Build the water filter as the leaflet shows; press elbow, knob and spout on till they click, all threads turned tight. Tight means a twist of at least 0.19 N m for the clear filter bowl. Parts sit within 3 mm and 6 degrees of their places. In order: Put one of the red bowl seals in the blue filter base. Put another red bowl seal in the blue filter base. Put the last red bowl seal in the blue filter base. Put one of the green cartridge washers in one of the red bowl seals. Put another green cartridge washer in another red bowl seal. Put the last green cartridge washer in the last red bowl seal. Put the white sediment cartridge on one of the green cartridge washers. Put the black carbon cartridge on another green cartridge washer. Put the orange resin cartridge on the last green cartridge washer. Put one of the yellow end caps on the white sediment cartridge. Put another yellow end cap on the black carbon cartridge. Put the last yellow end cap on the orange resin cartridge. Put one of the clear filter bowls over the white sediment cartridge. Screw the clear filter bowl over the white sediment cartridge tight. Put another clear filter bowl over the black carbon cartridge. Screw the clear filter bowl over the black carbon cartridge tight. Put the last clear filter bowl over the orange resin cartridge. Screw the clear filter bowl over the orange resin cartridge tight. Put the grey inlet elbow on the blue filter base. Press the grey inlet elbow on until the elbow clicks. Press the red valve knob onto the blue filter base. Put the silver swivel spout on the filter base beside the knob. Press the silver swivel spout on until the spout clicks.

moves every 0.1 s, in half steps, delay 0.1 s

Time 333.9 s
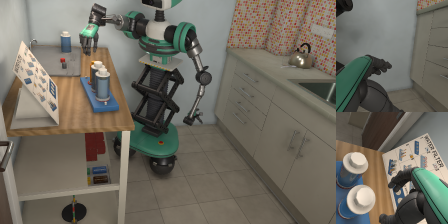C528 R407612608500600500471500404054t515512624i524581625m507581626r490540566l479539560e399589710 L594756730566555552526548416096t515512623i521394624m504394625r487393622l472396602e582667703

R381500528e466506533
R385498533e470508536
R386502539501498502500e472508532
R387498548501496502500e471506537
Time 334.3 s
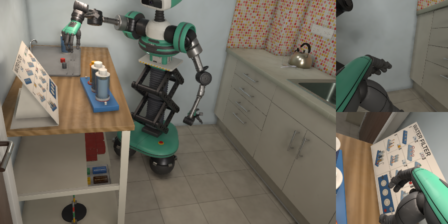C528 R384613614501600499472500404054t515512624i524581625m507581626r490540566l479539560e392591717 L594756730566555552526548416096t515512623i521394624m504394625r487393622l472396602e582667703

R391502555e470508540
R396500563500498500500e467508548
R402498571500498500500
R407500580500496500500
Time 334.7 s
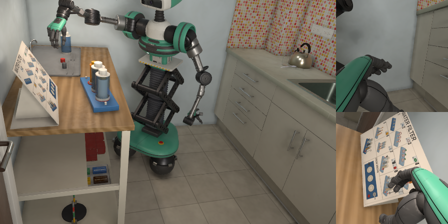C528 R363613626500600500475500403054t515512624i524581625m507581626r490540566l479539560e386592725 L594756730566555552526548416096t515512623i521394624m504394625r487393622l472396602e582667703

R415498585
R419500589
R420500591501498502500
R420504591503496501500e483502560
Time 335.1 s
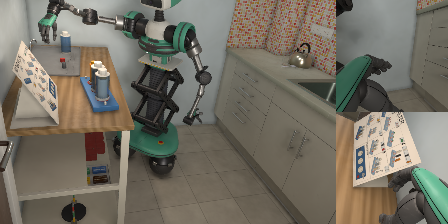C528 R346613643500600499476499403054t515512624i524581625m507581626r490540566l479539560e380595737 L594756730566555552526548416096t515512623i521394624m504394625r487393622l472396602e582667703

R426510585
R448524562
R471538535
R490530510
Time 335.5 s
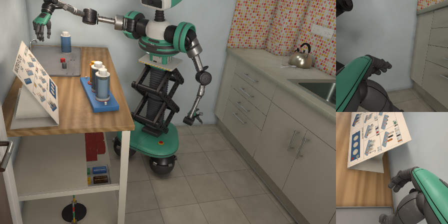C528 R334615657500600500478500402054t515512624i524581625m507581626r490540566l479539560e377596748 L594756730566555552526548416096t515512623i521394624m504394625r487393622l472396602e582667703

R497512502
hold
hold
hold
B501502494
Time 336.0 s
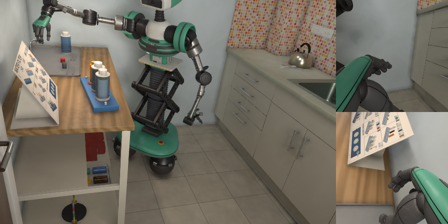C528 R332619659500600500478500402054t515512624i524581625m507581626r490540566l479539560e376598749 L594756730566555552526548416096t515512623i521394624m504394625r487393622l472396602e582667703

B502504484
B504508471
R502500499 B505511459
B507515448
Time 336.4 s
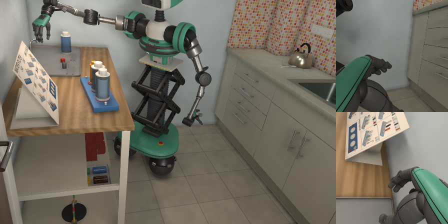C528 R330619664500600500474500403054t515512624i524581625m507581626r490540566l479539560e377598753 L594756725568555549523548415096t515512623i521394624m504394625r487393622l472396602e581667699

B508517438
B510519430
B510520423
B511522419
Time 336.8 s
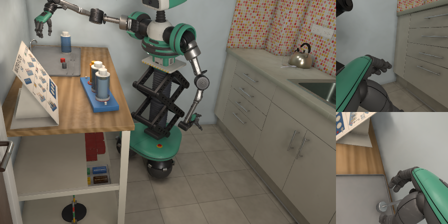C528 R322619692500600500456500410054t515512624i524581625m507581626r490540566l479539560e384598768 L593756701576555536506548413096t515512623i521394624m504394625r487393622l472396602e576667681

B511522416
B512523415
B512522416
B512522419
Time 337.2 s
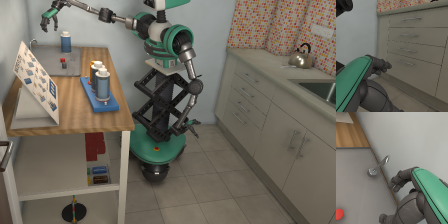C528 R319619723500600500439500421054t515512624i524581625m507581626r490540566l479539560e397598786 L586756677581555520488548413096t515512623i521394624m504394625r487393622l472396602e564667657

B511520424
B509519431
B508516439
B507514449
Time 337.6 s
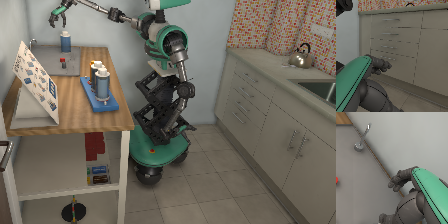C528 R322619754500600500424500436054t515512624i524581625m507581626r490540566l479539560e412598800 L573756652584555502470548418096t515512623i521394624m504394625r487393622l472396602e548667638

B505511460
B503508472
B502504484
hold
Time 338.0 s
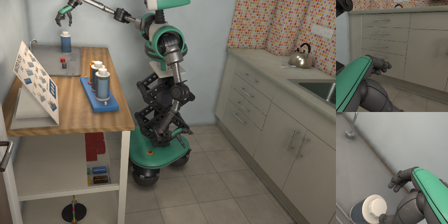C528 R328619773500600500416500446054t515512624i524581625m507581626r490540566l479539560e422598807 L564756640583555491460549422096t515512623i521394624m504394625r487393622l472396602e537667630

hold
hold
hold
hold
